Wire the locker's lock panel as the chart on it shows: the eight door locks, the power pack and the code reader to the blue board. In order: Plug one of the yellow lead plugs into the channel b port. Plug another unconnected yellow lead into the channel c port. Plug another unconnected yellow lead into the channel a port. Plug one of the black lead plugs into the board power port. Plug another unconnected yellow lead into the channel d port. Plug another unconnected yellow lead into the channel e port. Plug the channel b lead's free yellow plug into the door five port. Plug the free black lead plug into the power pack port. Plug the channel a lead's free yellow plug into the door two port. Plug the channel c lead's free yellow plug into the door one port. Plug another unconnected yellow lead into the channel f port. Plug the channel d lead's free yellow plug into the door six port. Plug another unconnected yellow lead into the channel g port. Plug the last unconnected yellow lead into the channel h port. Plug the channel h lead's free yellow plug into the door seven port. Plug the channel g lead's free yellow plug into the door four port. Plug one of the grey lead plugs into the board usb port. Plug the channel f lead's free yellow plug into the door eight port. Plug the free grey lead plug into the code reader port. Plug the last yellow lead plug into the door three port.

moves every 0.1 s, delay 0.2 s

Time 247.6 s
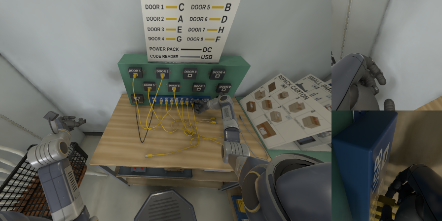C549 R542642394414503551503600499002t515535606i518558609m507545563r490542556l478542551e568616292 L389607332518552583597503477014t517474607i517432608m507456574r490460566l479461559e430634230 E491548

R501497503
R500498501
R500498500
hold
hold
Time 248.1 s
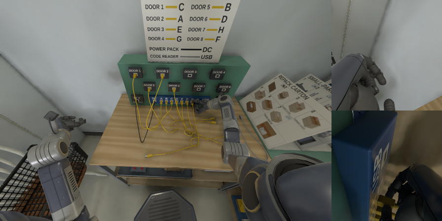C549 R542642394414503551503600500002t516535606i518558609m507545563r490542556l478542551e567617291 L389607332518553583597503477014t517474607i517432608m507456574r490460566l479461559e430634229 E491548

R500498500t504516491i504483488
R500498499t501506498i501493497
Rt500499500i500501500
Rt500498500i500502500
Rt500496500i500504500
Rt500495500i500504500
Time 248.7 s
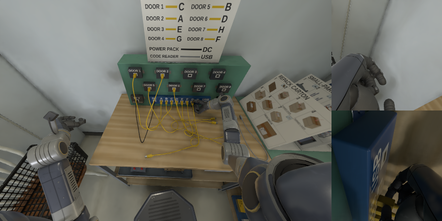C549 R542642394414503551503600500004t516533606i518560609m507545563r490542556l478542551e567617290 L390606331518553583597503477014t517474607i517432608m507456574r490460566l479461559e430634229 E491548

Rt501492501i499510498m500499505r500500503l501499504
Rt501496500i499507498m500498507r500499503l500499503
R500499498t501498500i499504499m500498507r500498507l501498506
Rm500500506r500500504l500499503
Rm500500505r500500503l500500503
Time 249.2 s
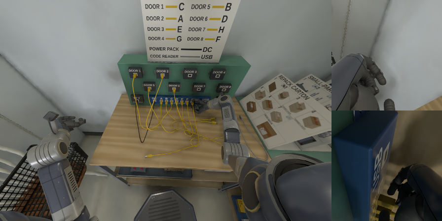C549 R542641394414503551503600500015t517526606i517568608m507543570r490541561l478540556e567617290 L390606331518553583597503477014t517474607i517432608m507456574r490460566l479461559e430634229 E491548

Rr500500502l500500502
Rr500500502
Rr500500502
R502499496r500500502l501500501
R504499492l501500501
R509499486501499498500r500499501
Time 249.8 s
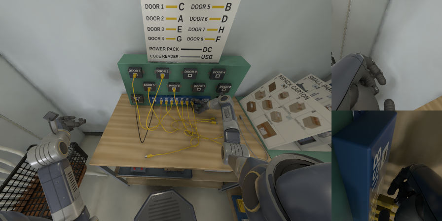C549 R542641393414503551503600500015t517526606i517568608m507543574r490541564l478539558e567618290 L390606331518553583597503477014t517474607i517432608m507456574r490460566l479461559e430634229 E491548

R514499480503496495500
R517498475507492489500t500502499i500498499e509507484
R519498473511488481500t501507498i501493497m500500498r500500498l500500499e511507482
R520498473515483474500t501503499i501497499m499500500r501500500l500500501
R518497474519479468500t501507498i501493498m500500498r500500498l500500499
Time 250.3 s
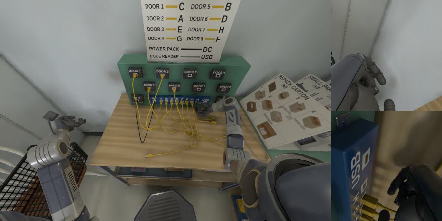C549 R549641383411511544516598508013t517527606i517567607m507543574r490540566l479539559e571622281 L390606331518553583597503477014t517474607i517432608m507456574r490460566l479461559e430634229 E491548

R516497475520477465500t500499501i500500501m500500501r500500501l500500501
R515497475521476464500t500497502i500502502
R515498475521476464500i499504502
R514498474521476464500r500500501
R513498474521476464500t500499500e487513466
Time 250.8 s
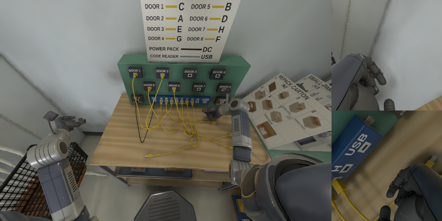C549 R560642368420556520556561556009t518530606i518564607m506543574r490540565l478539560e571627269 L390606331518553583597503477014t517474607i517432608m507456574r490460566l479461559e430634229 E491548

R513499473521476463500e479514463
R513501475520477465500e469513464
R513505480518479469500
R513510487515483475500
R513514494510488481500
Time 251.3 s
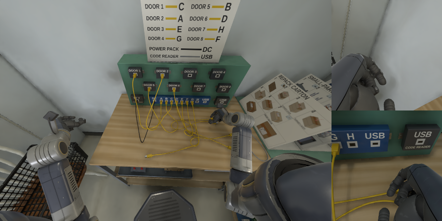C549 R570644354467591524538490592011t518528606i517565608m506543574r490540566l478539560e557634250 L389606332518552583597503477014t517474607i517432608m507456574r490460566l479461559e430634229 E491548

R511514500506493488500
R508512504503497495500
R504508504
hold
R500500499
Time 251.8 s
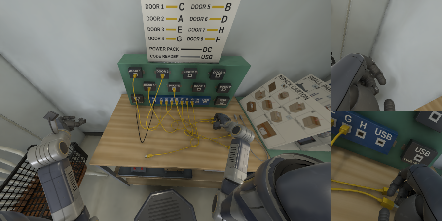C549 R575651355482593531523474594011t518528606i517565608m506543574r490540566l478539560e551635247 L389607332518553583597503477014t517474607i517432608m507456574r490460566l479461559e430634229 E491548

hold
hold
R502502504500499501500t500502499i500498499
R505506509t500506498i501495498m500500498r500500498l501500498
R509510514499499502500t500502499i500498499m500501500r500500499l501500500
R511514516499499503500t500506498i501495498m500500498r500500498l500500498
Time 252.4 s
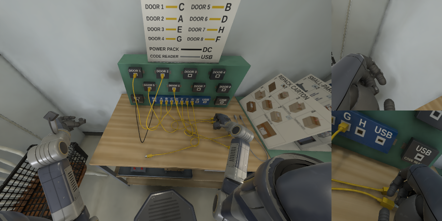C549 R576652356481593531523474594010t518529606i518565607m506543574r490540566l478539560e554634248 L390607332518552583597503477014t517474607i517432608m507456574r490460566l479461559e430634229 E491548

R510516513500500502500t500498501i500502501m500500502r500500501l500500501
R505517507500500501500
R502513502500500501500i499503502
R501508500t500502501i500496501
R500504499t500504500
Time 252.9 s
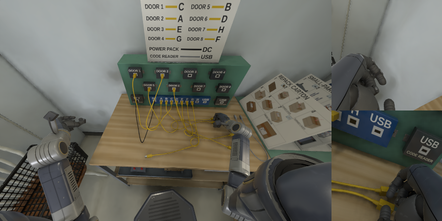C549 R580661363477593529523476594008t518531606i518564607m507543574r490540566l479539560e560633252 L389606332518553583597503477014t517474607i517432608m507456574r490460566l479461559e430634229 E491548

R500503499t500504500i501495500
R499503499t500503500i501495500
Rt500501499i500496498m500500499
Rt501509495i502489494m500500497r500500498l500500498
Rt502517489i503484489r500500497
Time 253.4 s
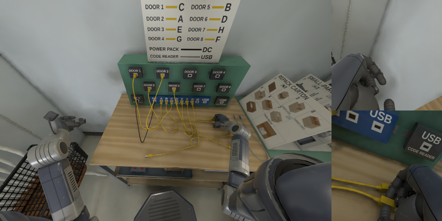C549 R581661363477593530523475594002t518534607i518559608m507543575r490540566l479539560e560633252 L390607332518552583597503477014t517474607i517432608m507456574r490460566l479461559e430634229 E491548

Rt503520487i504482488m500500497l501500497
Rt503521487i504481488m500500497r500500497
Rm500500497r500500497l501501498
Rm500500497l501500498
R500503499t502521486m500500497r500500497l500500498
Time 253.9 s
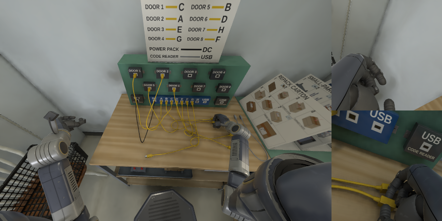C549 R580661363477593530523475594001t518534606i518558607m507543570r490540562l479539556e560633252 L390607332518552583597503477014t517474607i517432608m507456574r490460566l479461559e430634229 E491548

R500500499
R500495499m500500497r500501497l500500498
R499488498499496500500
R498481497499491499500t502519488i504483490m500500497r500501498l500501498
R497481494499482498500t501514491i502487493m500500497r500501498l500501498e524493507
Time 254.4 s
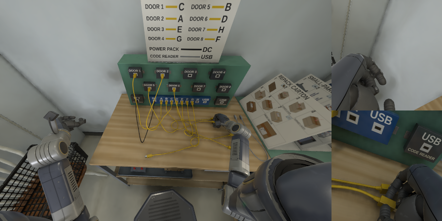C549 R580659363476593528520476595001t518534607i518558608m507543565r490541558l479540553e561633252 L389607332518553583597503477014t517474607i517432608m507456574r490460566l479461559e430634229 E491548

R495485492498473498500t501510494i502491496m500501498
R494489491497466497500t501512493i500490494r499501499l500501499
R492491491496461497500t502514491i496488493m500502500r499502499
R492492490496460497500t503516490i500485491m500501500
R491492490497459497500t503518488i502483489
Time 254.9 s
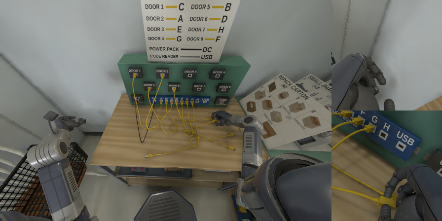C549 R577652358471595510468481593002t517535606i520558608m507545562r490542556l478541551e578626260 L389606332518552583597503477014t517474607i517432608m507456574r490460566l479461559e429634229 E491548

R490494490497459497500t503521486i504482487
R489497489496460497500t503522485i504481487
R488501488496460497500e513471537
R488505487497460496500t503520487i503483488e506473537
R488507487497460496500t503518488i503485490e497476536
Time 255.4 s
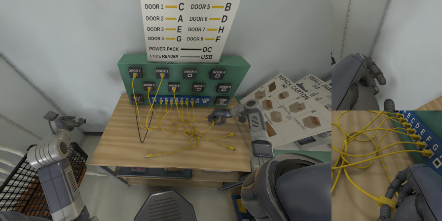C549 R571650351483597481408491537002t518534607i519558608m507545562r490543555l478541551e590611278 L389606331518553583597503477014t517474607i517432608m507456574r490460566l479461559e429634229 E491548

R488508487496461497500t503520487i504483489e491478535
R490510488497467497500t503522485i504481487
R492512490498474497500t502519487i503484489
R494515493499483498500t502515491i503488493m500500499r500501499l500501499
R497516496499492499500t501510494i501492496
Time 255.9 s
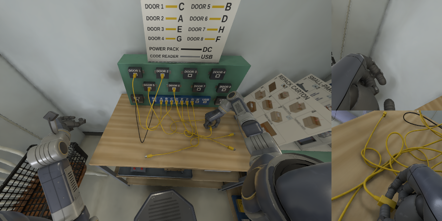C549 R567656345502596472402496480002t518534607i519558608m507545562r490543555l478541551e587602294 L390606331518553583597503477014t517474607i517432608m507456574r490460566l479461559e430634229 E491548

R499513498i498491495
R499508499t502508495i497491495
Rt501504498i502496498
Rt500501500i505500500
Rt499498500i504501500
